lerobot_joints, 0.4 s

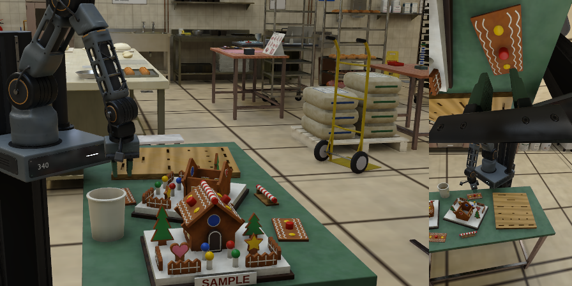R joints -16 26 133 17 30 32, 340 112 84, -16 11 -98, -52 -85 -1, 30. Torso joints 579. Base. Camera 1566 -844 559, -65 72 -25, 74 67 1
{"j1.pos": -16.5, "j2.pos": 25.8, "j3.pos": 133.0, "j4.pos": 17.4, "j5.pos": 29.6, "j6.pos": 32.1, "grip.pos": 32, "t1.pos": 579.1, "forward.pos": 0.0, "left.pos": 0.0, "turn_left.pos": 0.0}

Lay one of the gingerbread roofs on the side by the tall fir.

{"j1.pos": -16.0, "j2.pos": 31.2, "j3.pos": 133.5, "j4.pos": 21.2, "j5.pos": 24.4, "j6.pos": 26.3, "grip.pos": 32, "t1.pos": 579.2, "forward.pos": 0.0, "left.pos": 0.0, "turn_left.pos": 0.0}
